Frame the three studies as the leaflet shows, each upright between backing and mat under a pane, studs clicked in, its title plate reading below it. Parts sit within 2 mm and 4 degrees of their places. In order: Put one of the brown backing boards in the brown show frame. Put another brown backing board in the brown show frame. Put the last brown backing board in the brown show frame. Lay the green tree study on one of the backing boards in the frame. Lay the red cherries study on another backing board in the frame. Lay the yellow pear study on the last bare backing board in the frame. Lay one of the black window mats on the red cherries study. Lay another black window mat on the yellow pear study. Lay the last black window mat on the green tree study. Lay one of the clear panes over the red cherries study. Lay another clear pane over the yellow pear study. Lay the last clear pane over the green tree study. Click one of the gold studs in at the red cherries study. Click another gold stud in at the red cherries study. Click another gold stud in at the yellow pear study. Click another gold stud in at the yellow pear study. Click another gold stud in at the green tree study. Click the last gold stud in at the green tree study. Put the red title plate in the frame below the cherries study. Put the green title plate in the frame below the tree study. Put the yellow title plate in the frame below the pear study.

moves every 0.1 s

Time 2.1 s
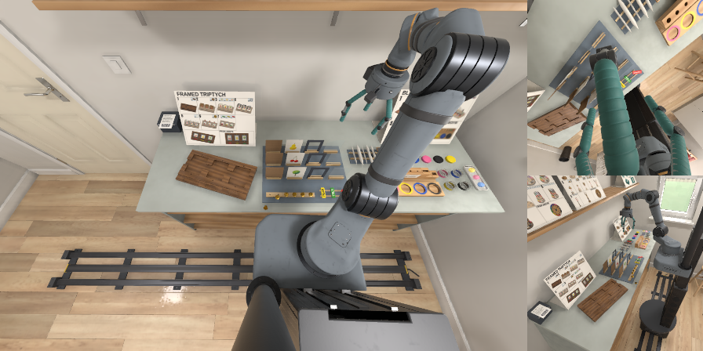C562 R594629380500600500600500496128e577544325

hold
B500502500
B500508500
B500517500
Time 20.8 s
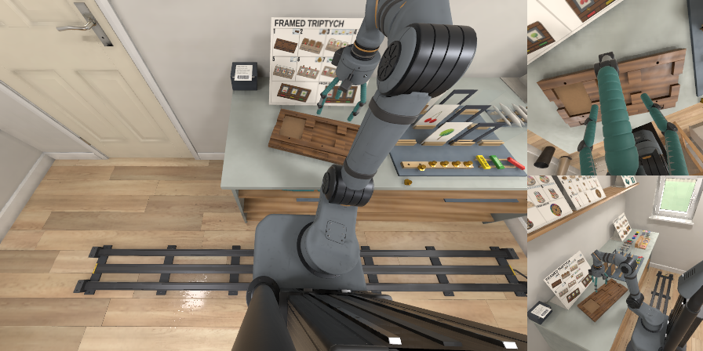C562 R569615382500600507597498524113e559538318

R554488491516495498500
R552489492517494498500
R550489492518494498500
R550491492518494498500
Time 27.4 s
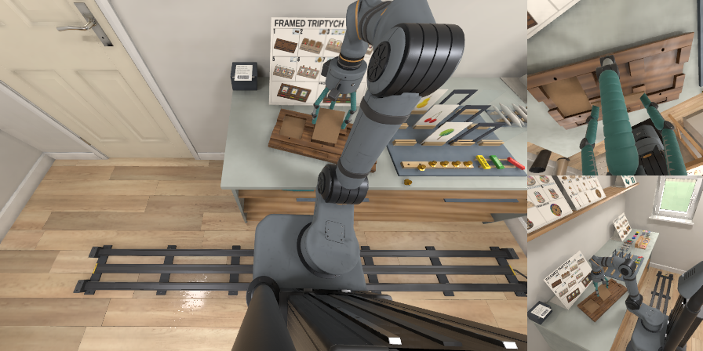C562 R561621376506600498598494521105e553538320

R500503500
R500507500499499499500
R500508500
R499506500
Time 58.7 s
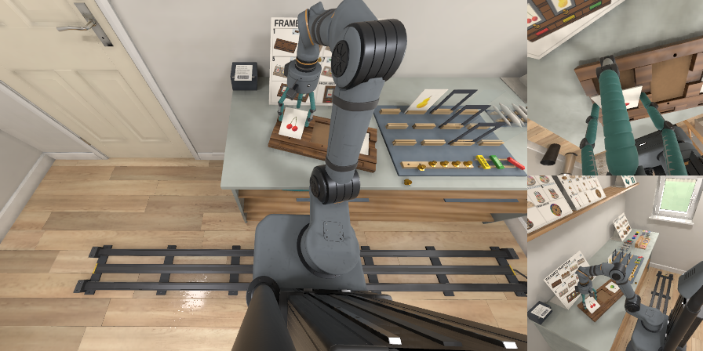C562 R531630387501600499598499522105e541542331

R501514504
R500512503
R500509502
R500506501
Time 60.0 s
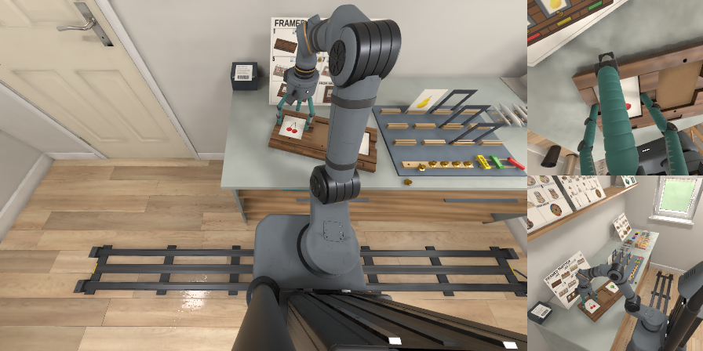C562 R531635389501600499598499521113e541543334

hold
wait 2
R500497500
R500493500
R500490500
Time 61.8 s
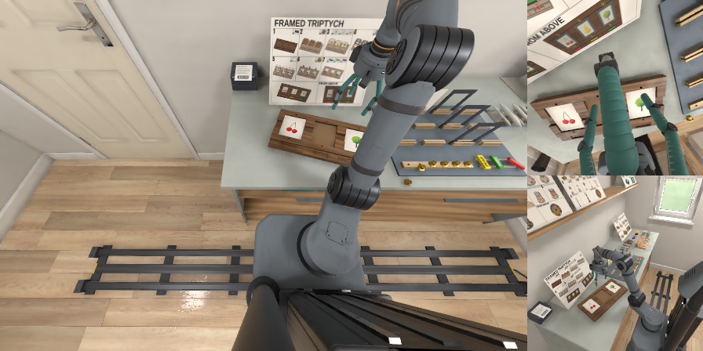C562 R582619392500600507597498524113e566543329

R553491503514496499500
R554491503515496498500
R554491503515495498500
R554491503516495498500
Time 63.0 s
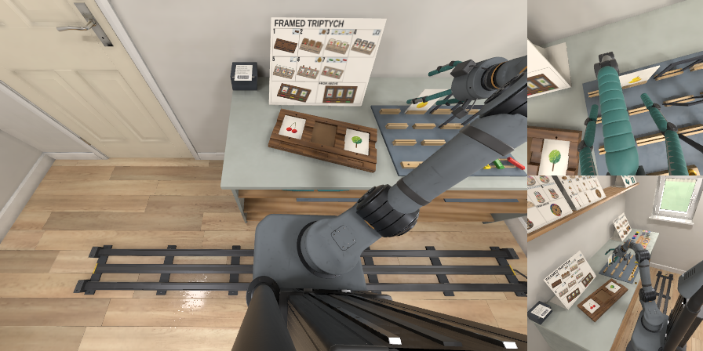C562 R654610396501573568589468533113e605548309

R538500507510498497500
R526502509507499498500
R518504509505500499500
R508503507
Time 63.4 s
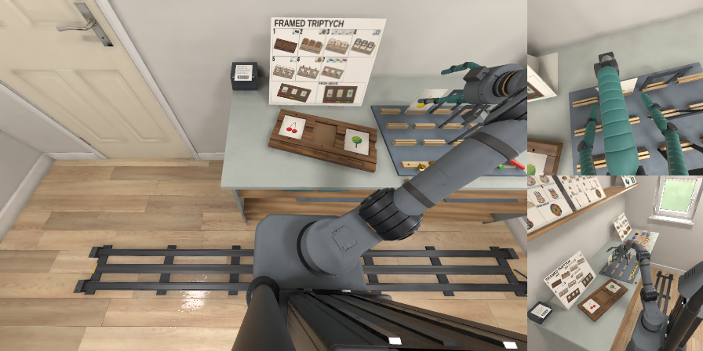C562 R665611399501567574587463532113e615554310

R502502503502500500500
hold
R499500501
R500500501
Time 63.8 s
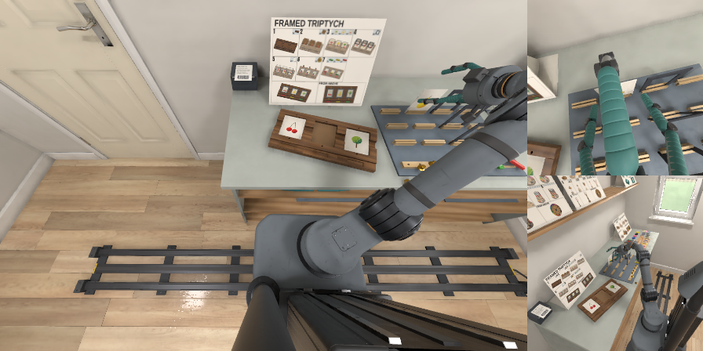C562 R665611399501566575587462532113e616555310

hold
R500501501
R500506508499500500500
R500512514
R500514516
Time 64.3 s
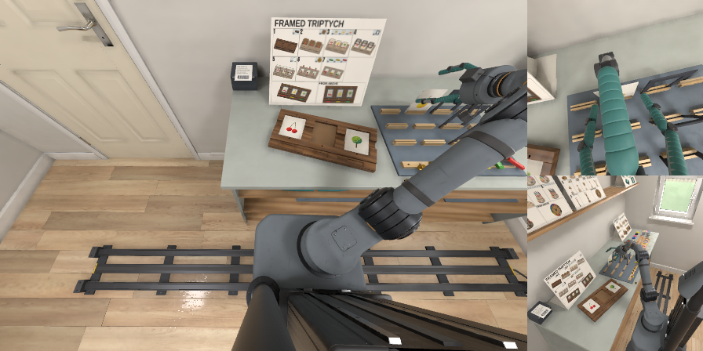C562 R665613401501567575587463532113e617557313

R500511513
R500506508500500500500
R500505506
R500503504
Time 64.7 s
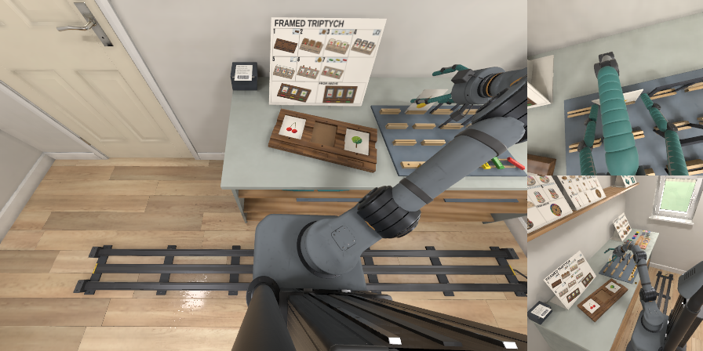C562 R665617406501567574587463532113e618559316

R500502503
hold
hold
R500500500500500500489
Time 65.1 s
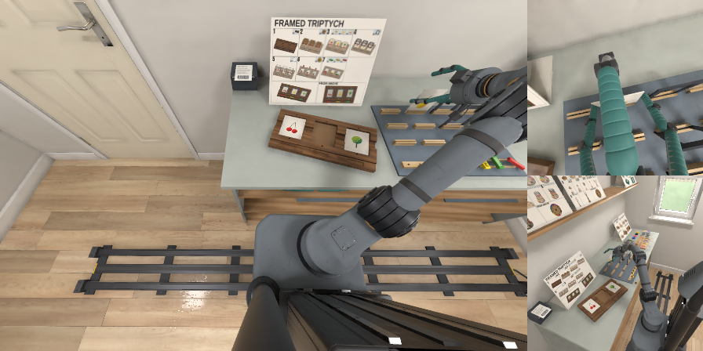C562 R665618407501567574587463532113e618560317

hold
hold
hold
hold
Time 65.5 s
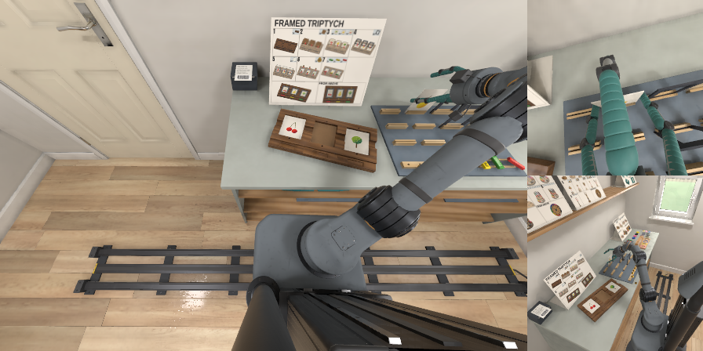C562 R665618407501567574587463532105e618560317

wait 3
R500495500
R500489500
R500483499
R498480499
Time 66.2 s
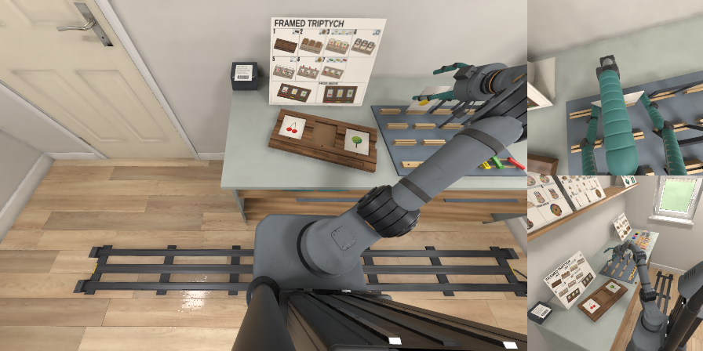C562 R665614407501567574587463532105e617559316

R488481497498501500500
R476484493495502501500
R461489489492502502500
R453494487490502502500
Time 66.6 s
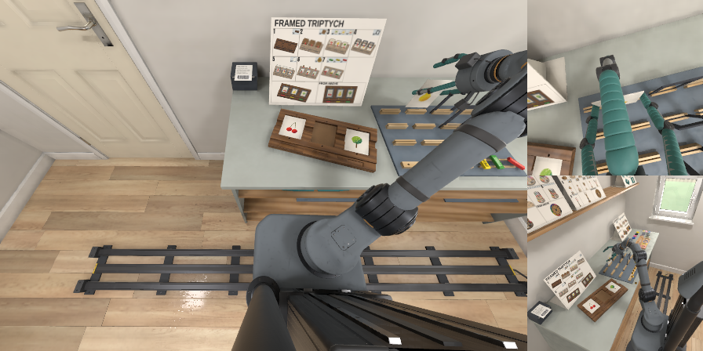C562 R655607404502571570588466532105e609552314

R449498486488503502500
R447501485487503502500
R447503485486503502500
R447504485485504502500
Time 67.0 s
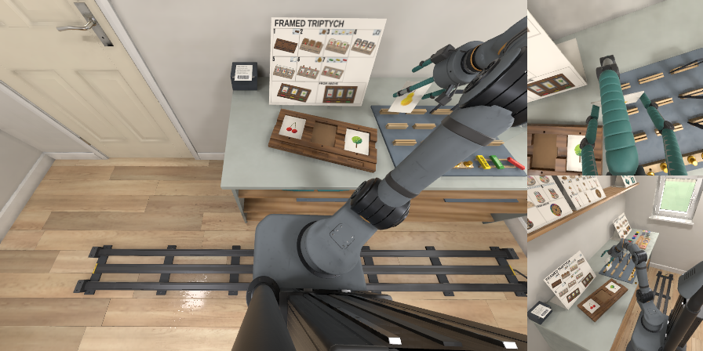C562 R633606398503582557591473533105e591543312

R447505485485504502500
R447506484485504502500
R448507484485505502500
R448507484484505501500e475498506
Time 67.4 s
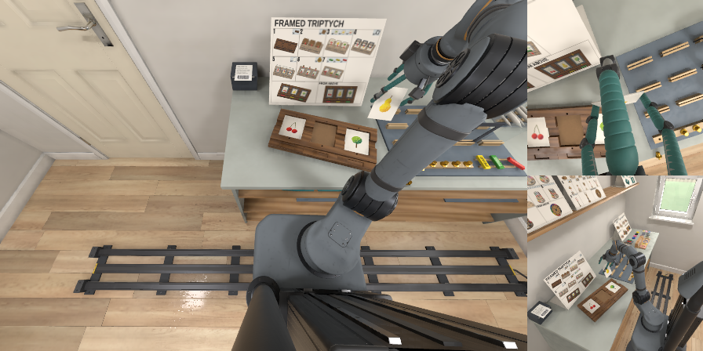C562 R611608392505592540593482531105e577539312

R447508484484505501500e476499507
R449509484485505501500
R448510484486505501500
R448511484487504501500
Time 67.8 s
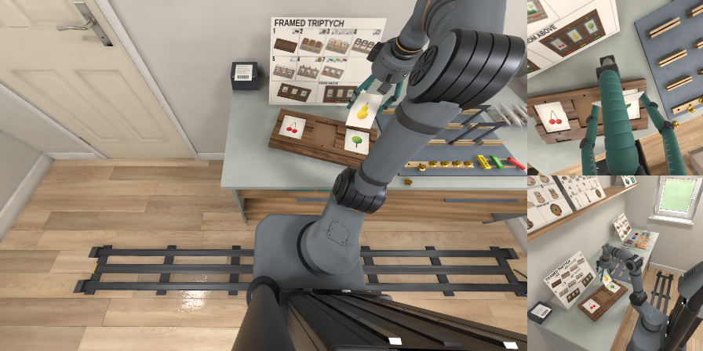C562 R589611385506598520596489526105e566538314

R449512484487504501500
R452512485488504501500
R458513487490503500500
R466513489493502500500
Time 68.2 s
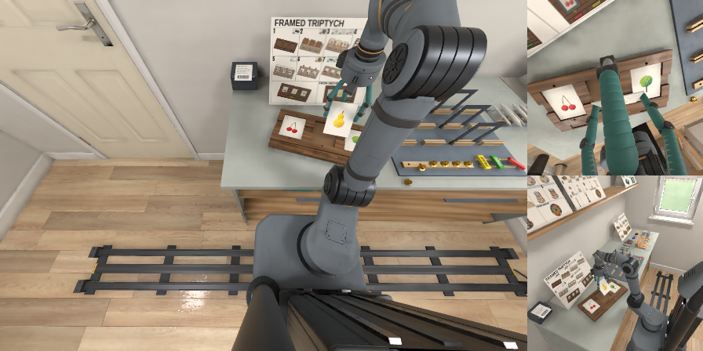C562 R569616379507600504597493522105e557538318

R476512491495501500500
R485510495497501500500
R493507498498501501500
R497504499
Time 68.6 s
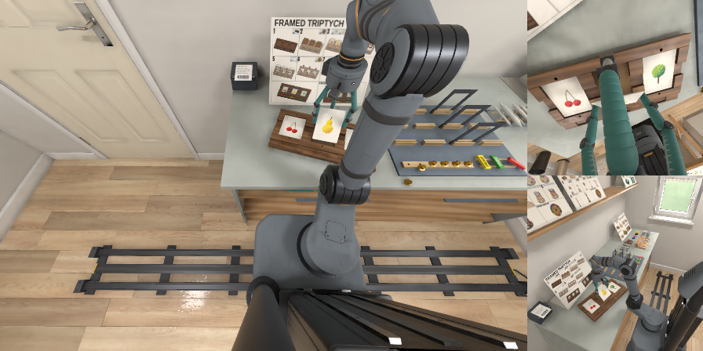C562 R561621376507600498598493521105e554538319

R500502500
hold
hold
hold
R501503500
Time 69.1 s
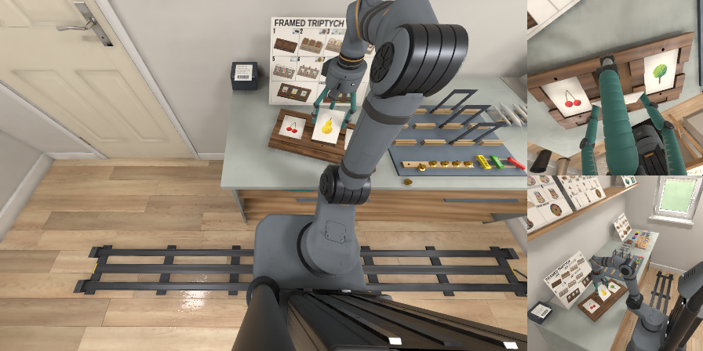C562 R561621376506600498598494521105e554539319

R500507500499500500500
R500507500
R499505500
R498503500
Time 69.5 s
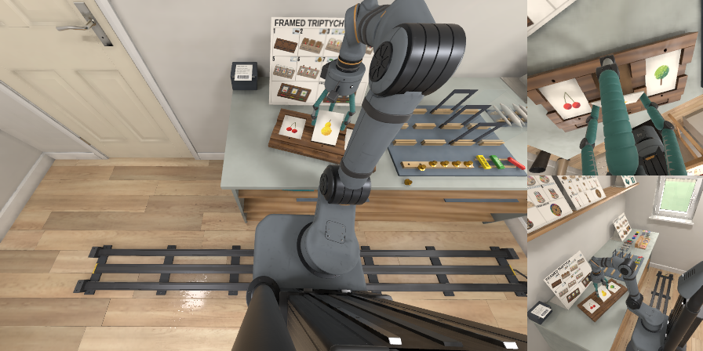C562 R561624376506600497598494521105e554539320

R498502500500500501500
R499506500501499504500
R501510501502500506500
R502512503502500505500
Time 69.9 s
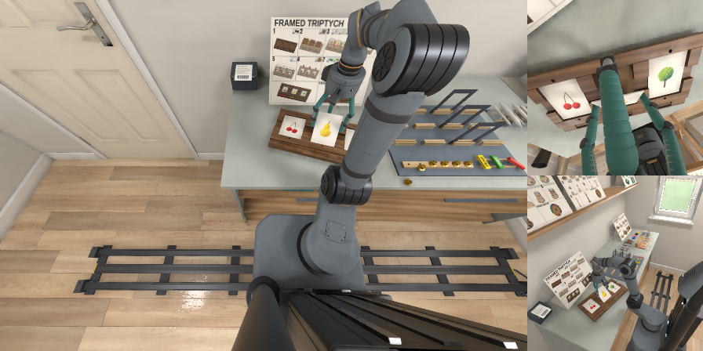C562 R561626377502600498598499522105e555539321

R501512505
R501513505
R501514504
R500512503
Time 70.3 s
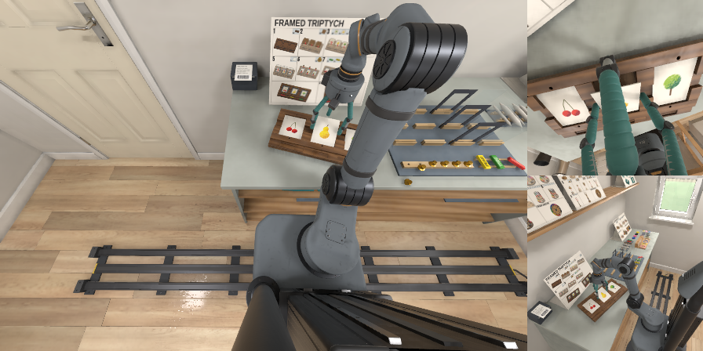C562 R562632378500600499598501522105e557540323

R500509502
R500507501
R500505501
R500503500
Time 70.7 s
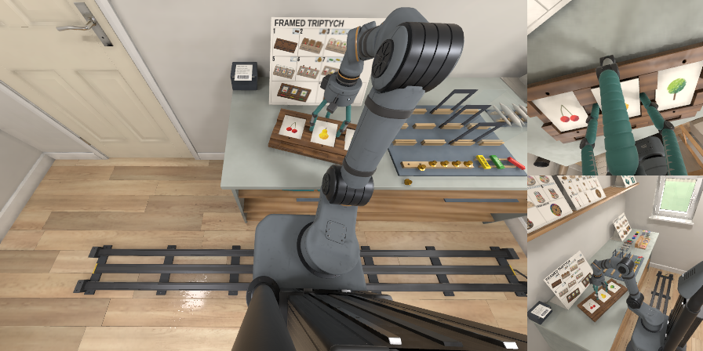C562 R562635379500600499598500522105e557540325

hold
hold
R500501500500501500514
R500501500500501500508
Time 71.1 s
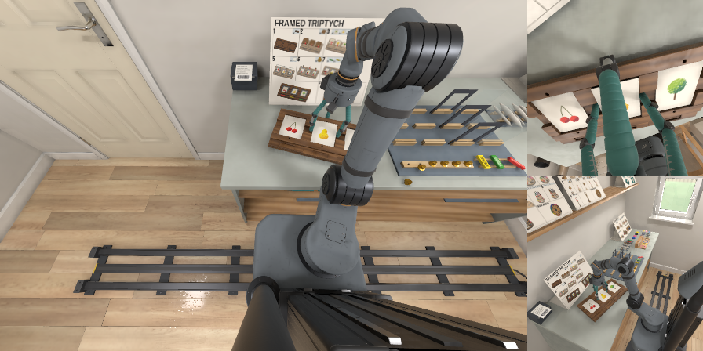C562 R562635379500600499598500521107e557540325

hold
hold
hold
hold
R500496500
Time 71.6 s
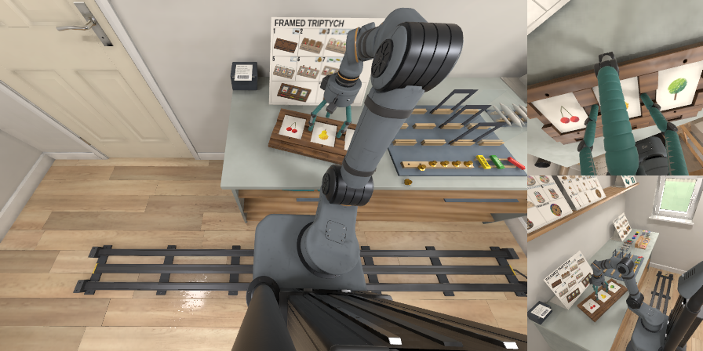C562 R562635379500600499598500521113e557540325

R500492500
R500489500
R502488499
R513485498
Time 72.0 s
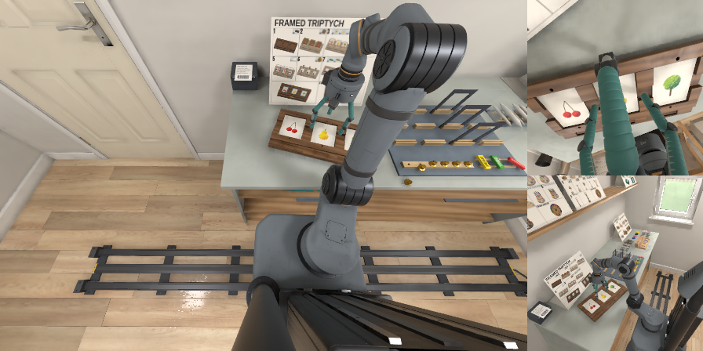C562 R563630379500600499598500521113e557540323

R526483495
R540484492
R548487491500500500500
R551490490
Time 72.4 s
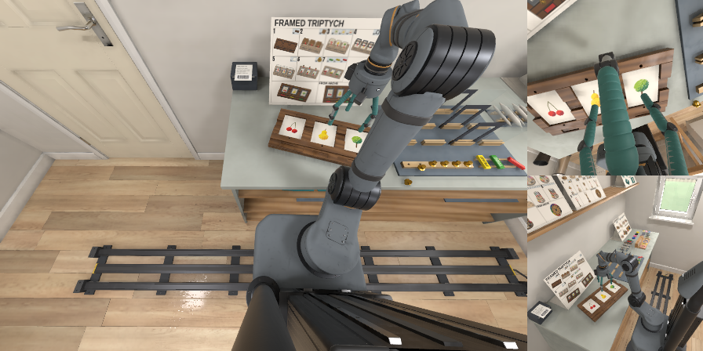C562 R581624375500600499598500521113e564539320

R552491490
R553491490501500500500
R552492490502499499500
R553492490506498499500
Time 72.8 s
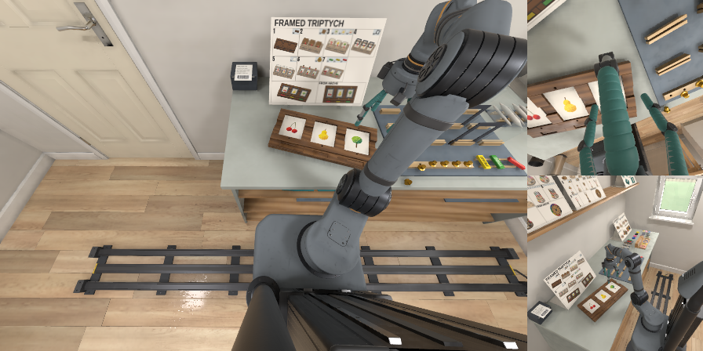C562 R603620371500600502597500522113e574540318

R552491490509497499500
R553490489513496499500
R551490490514495499500
R552490489515495498500
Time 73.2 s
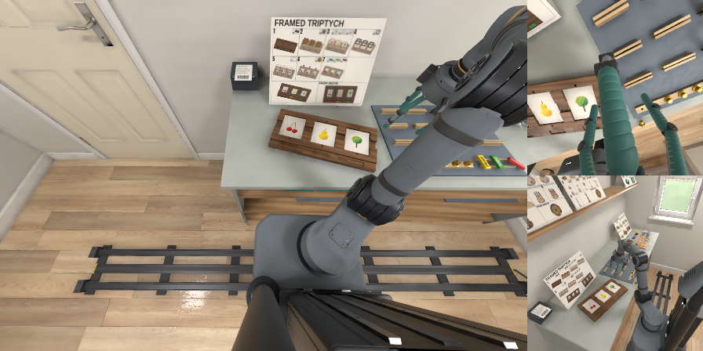C562 R626616366500598520596494528113e585540309

R552491490516495498500
R551492490517496498500
R552492489517496498500
R553491489517495497500
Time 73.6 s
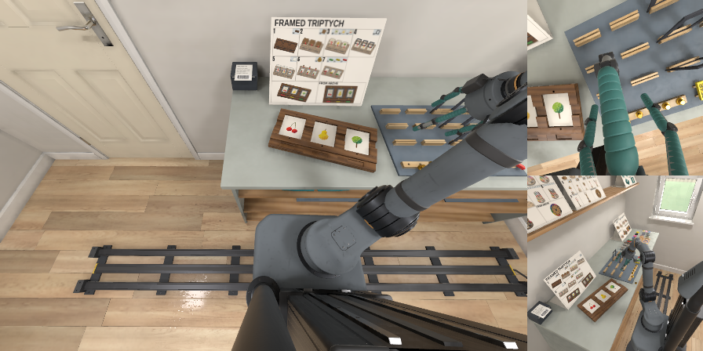C562 R648613362500590543593485532113e596541299

R553492489518495497500
R553493490518496496500
R553494490517496496500
R552496492515496496500
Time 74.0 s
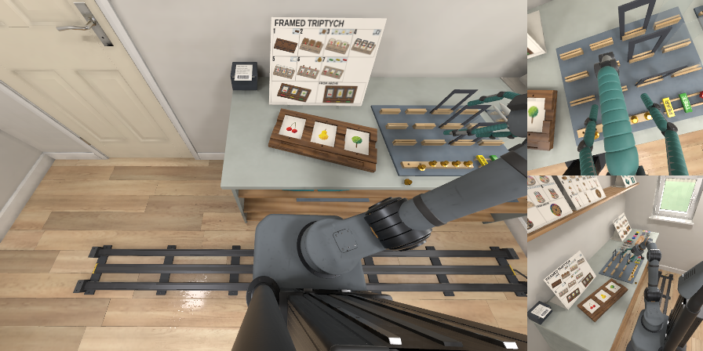C562 R670610357501578563590472534113e613546290

R551497493514497497500
R545499496512498497500
R537500498510499498500
R526502502507499498500
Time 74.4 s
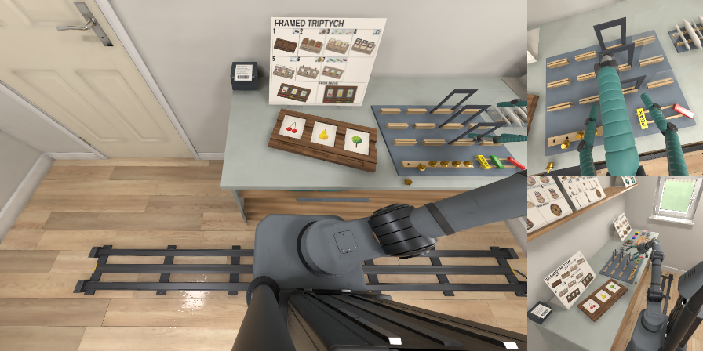C562 R688610354500567574588464532113e629557285

R518504504505500499500
R510503505503500499500
R504502503
hold
